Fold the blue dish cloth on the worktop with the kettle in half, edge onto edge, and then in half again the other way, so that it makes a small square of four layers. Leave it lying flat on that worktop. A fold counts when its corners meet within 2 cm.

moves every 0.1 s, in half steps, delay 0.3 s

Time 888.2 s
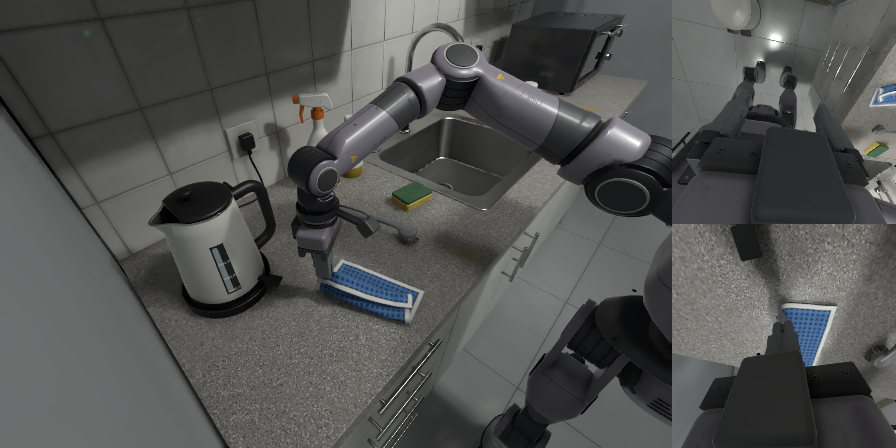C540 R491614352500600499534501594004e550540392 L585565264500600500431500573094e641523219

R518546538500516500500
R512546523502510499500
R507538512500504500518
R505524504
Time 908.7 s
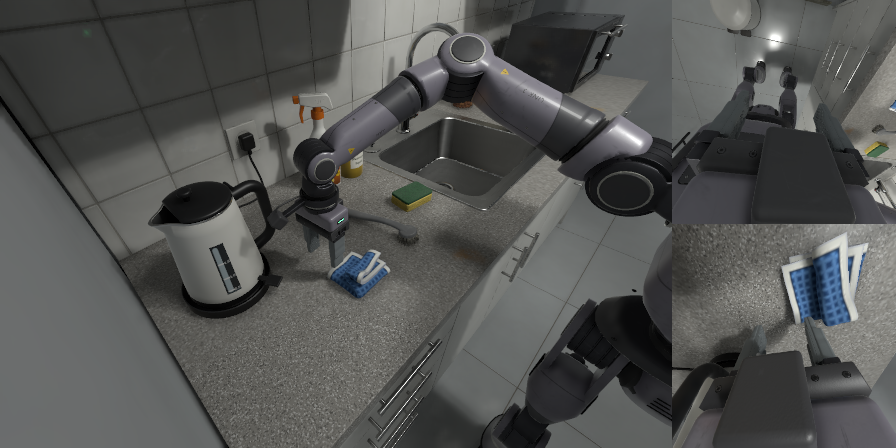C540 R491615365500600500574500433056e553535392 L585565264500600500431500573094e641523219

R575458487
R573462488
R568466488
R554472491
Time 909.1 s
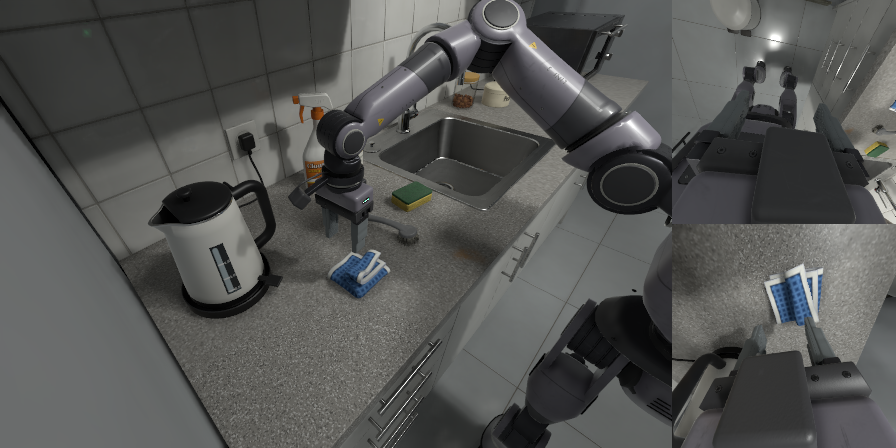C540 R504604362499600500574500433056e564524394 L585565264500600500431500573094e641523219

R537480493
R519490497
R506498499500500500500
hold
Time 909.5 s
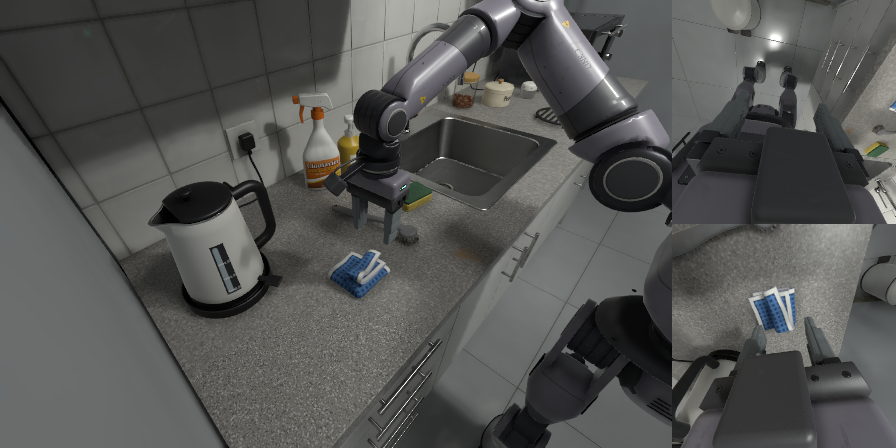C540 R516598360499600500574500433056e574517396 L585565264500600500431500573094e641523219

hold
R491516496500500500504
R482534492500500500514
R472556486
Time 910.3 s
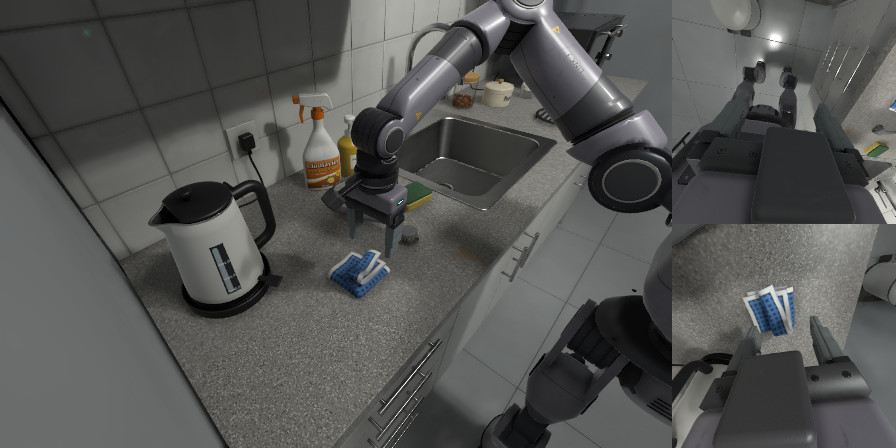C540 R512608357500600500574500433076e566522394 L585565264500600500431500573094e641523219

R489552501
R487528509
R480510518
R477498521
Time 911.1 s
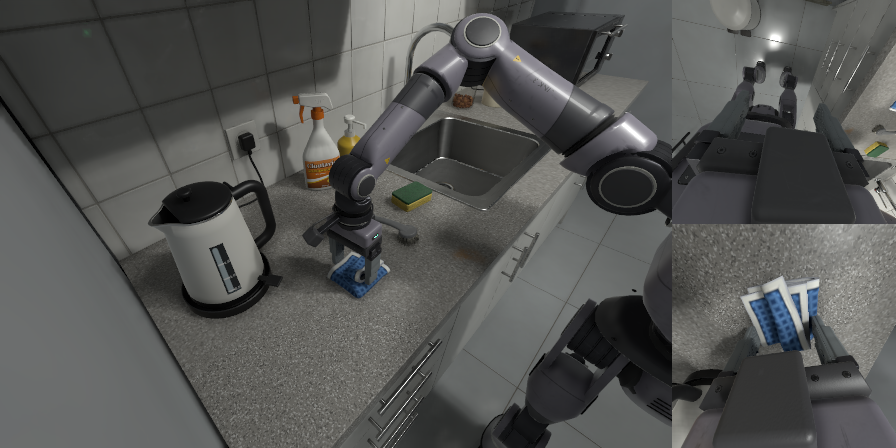C540 R503623360500600500574500433076e557532394 L585565264500600500431500573094e641523219

R468498529
R466500530
R466502530
R466502530
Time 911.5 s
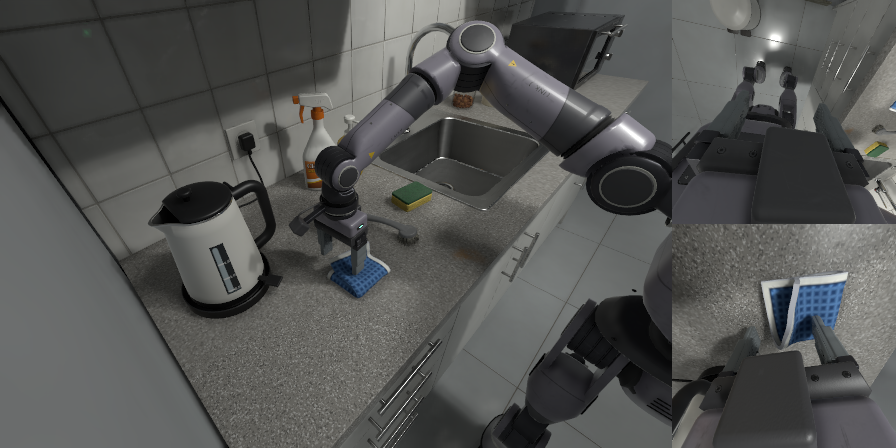C540 R497622366500600500574500433076e555535394 L585565264500600500431500573094e641523219

R470496528
R482470517
R501446502500500500494
R530438484
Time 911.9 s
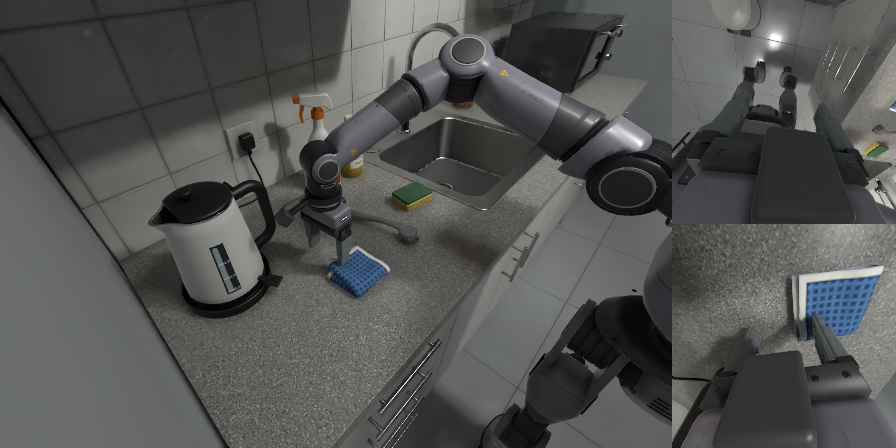C540 R490622372500600500574500433076e553540395 L585565264500600500431500573094e641523219

R558444473500500500488
R573450467
R576454463500500500495
R576458463e551446497
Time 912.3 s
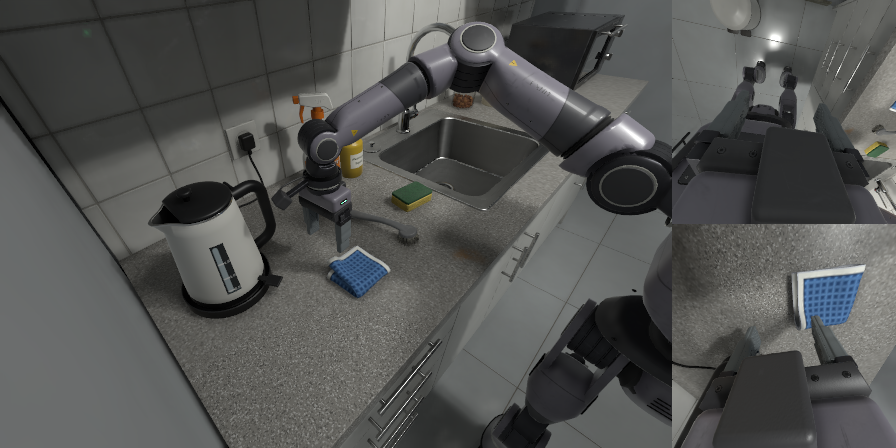C540 R495610370500600500574500433064e559531395 L585565264500600500431500573094e641523219

R574460464501500497497
R559468470
R543476479
R522488490
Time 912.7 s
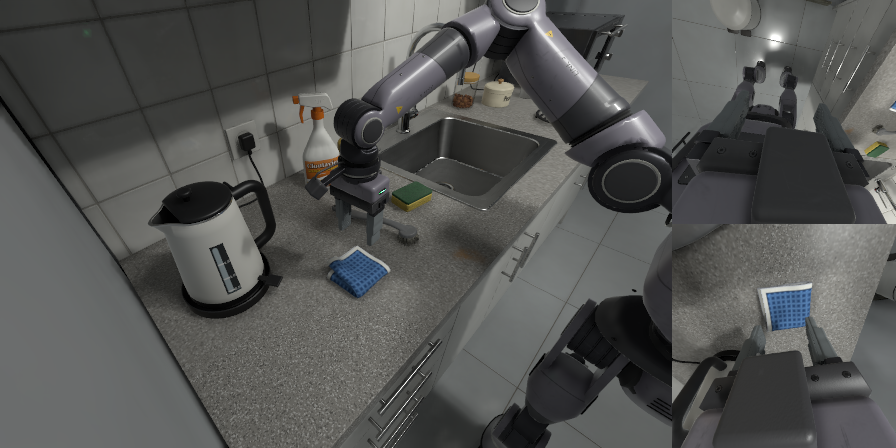C540 R511601362500600500574500433056e570520395 L585565264500600500431500573094e641523219

R507496496
hold
hold
R487512500500500500491
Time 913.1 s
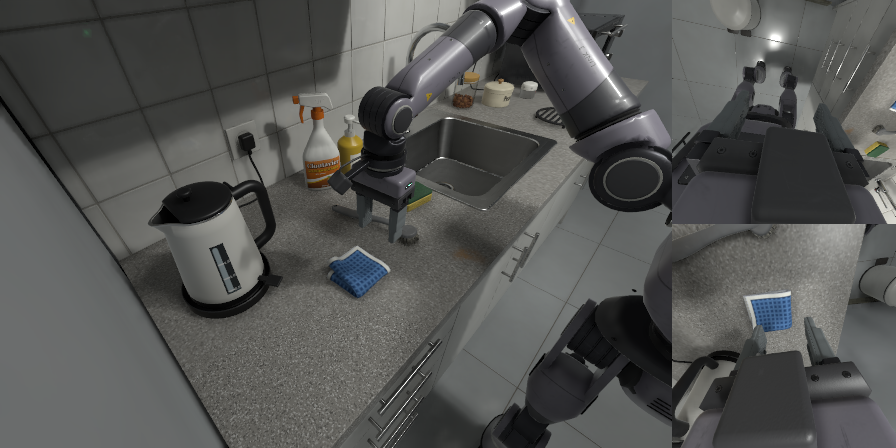C540 R517598359500600500574500433056e574517395 L585565264500600500431500573094e641523219

R471524502500500500474
R454540503
R441548505499500503470
R436554503
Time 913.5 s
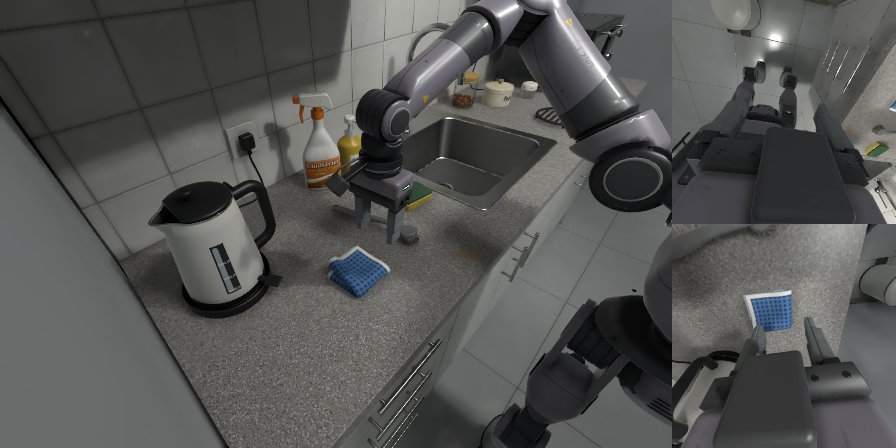C540 R514600359501600500574500433041e571518395 L585565264500600500431500573094e641523219

R437554505499500503496
R449554503500500500500
R465550503
R482544501
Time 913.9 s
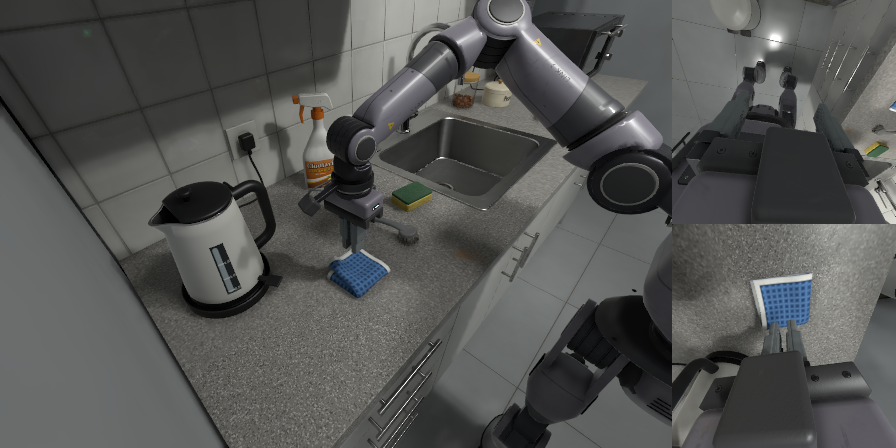C540 R501611360500600500574500433005e559528393 L585565264500600500431500573094e641523219

R493538499
R498534501
R500530500
R500518500
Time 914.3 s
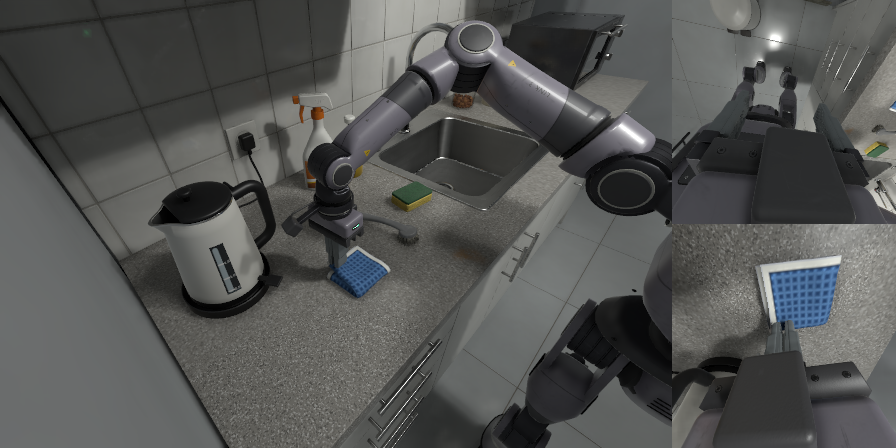C540 R496621361500600500574500433005e553535392 L585565264500600500431500573094e641523219

R500506500500500500497
hold
hold
R500500500500500500509
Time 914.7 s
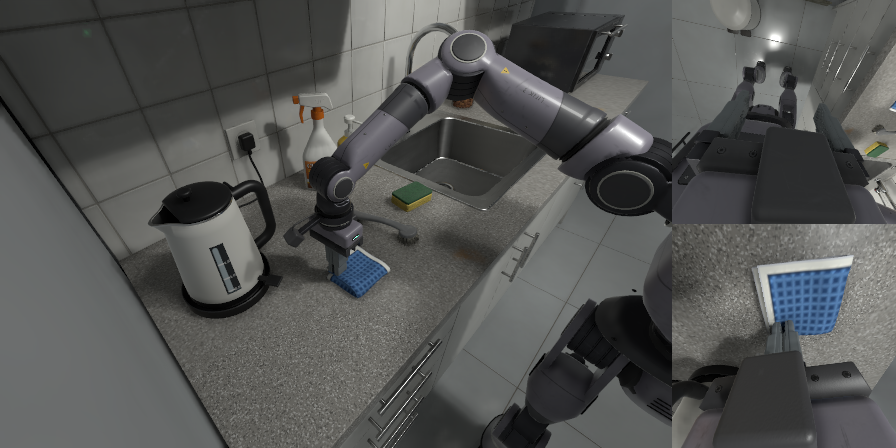C540 R496625361500600500574500433005e552537392 L585565264500600500431500573094e641523219

hold
hold
hold
hold
hold
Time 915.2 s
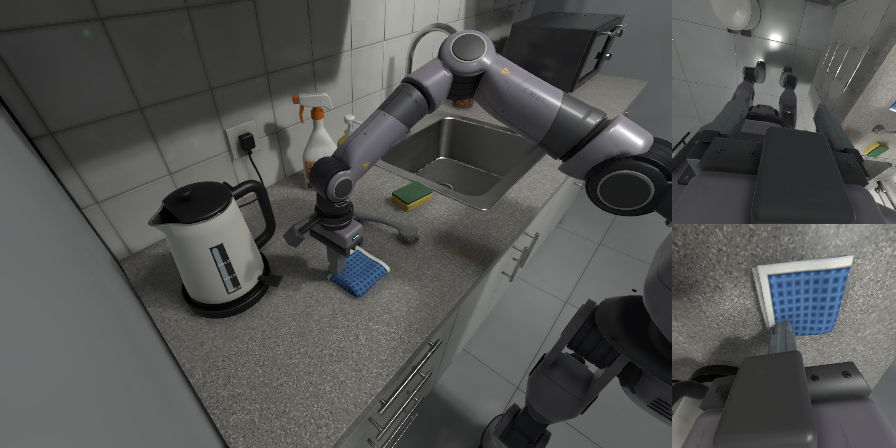C540 R496625361500600500574500433000e552537392 L585565264500600500431500573094e641523219

hold
R502484499
R502466499500500500505
R504448500
R512438500500500500524
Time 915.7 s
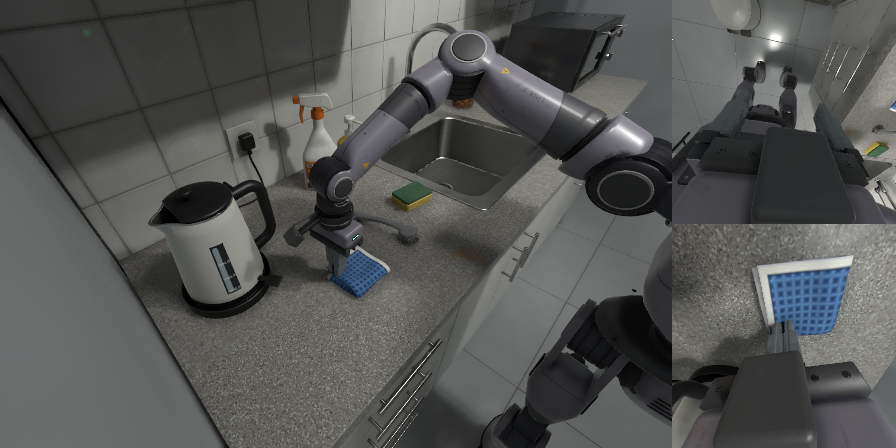C540 R496624361500600500574500433004e553536392 L585565264500600500431500573094e641523219

R525432500
R540430499500500500525
R548430501
R548434501500500500512
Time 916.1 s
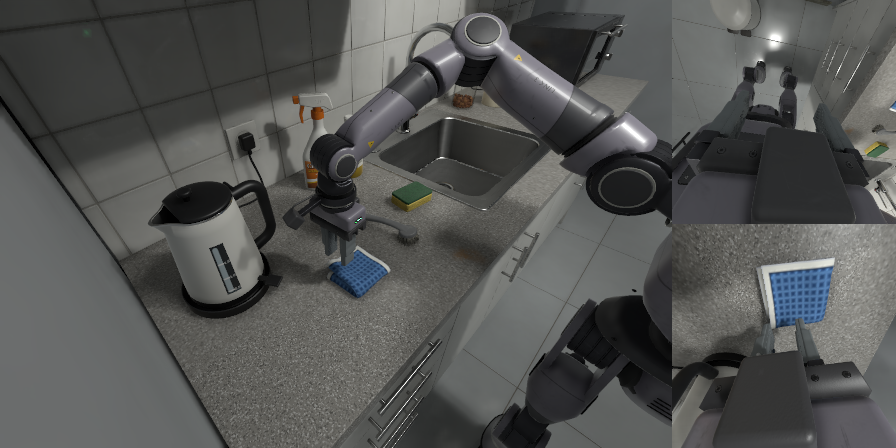C540 R499611361500600500574500433032e558529393 L585565264500600500431500573094e641523219

R538448500
R528464501
R513482500
hold
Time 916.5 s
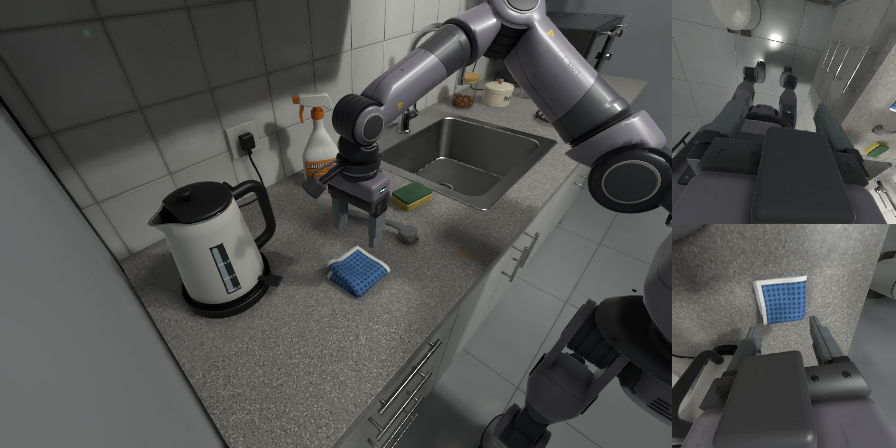C540 R508598360499600500574501433070e569520395 L585565264500600500431500573094e641523219

R500500500
hold
hold
hold
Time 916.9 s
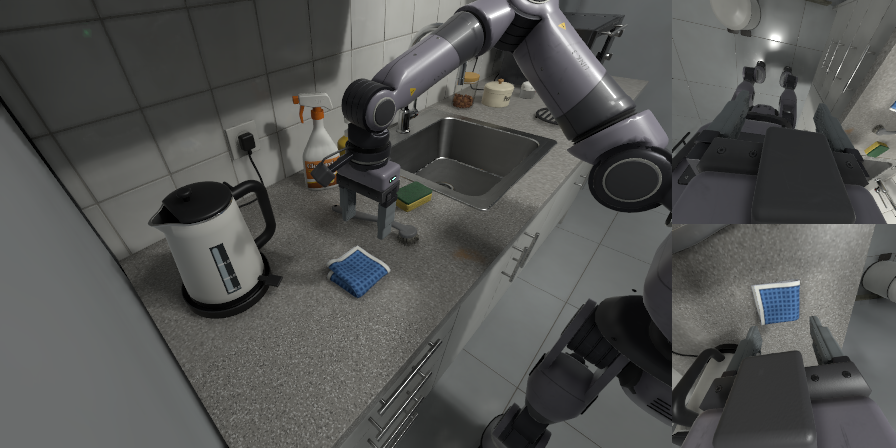C540 R510595360499600500574500433070e571519395 L585565264500600500431500573094e641523219

hold
hold
hold
hold
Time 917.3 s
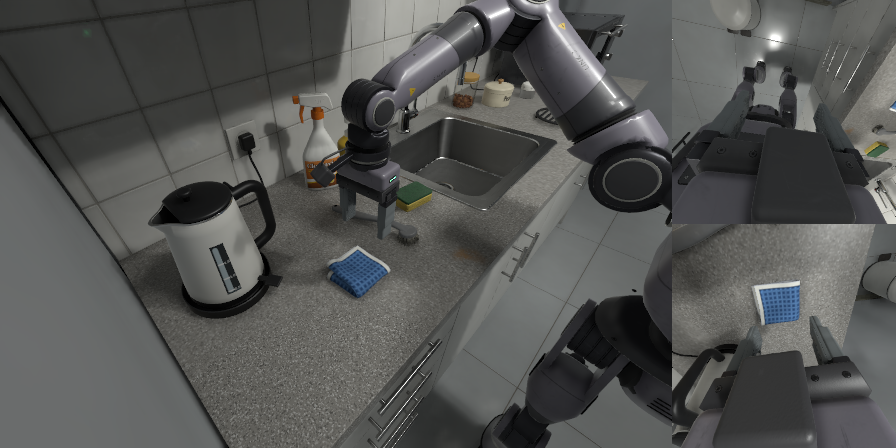C540 R510595361499600500574500433070e571519395 L585565264500600500431500573094e641523219

hold
hold
hold
hold
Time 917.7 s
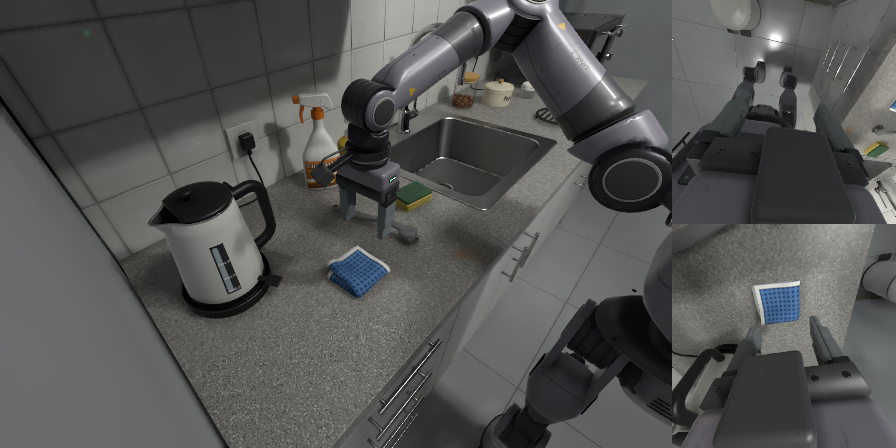C540 R510595361499600500574500433070e571519395 L585565264500600500431500573094e641523219

done
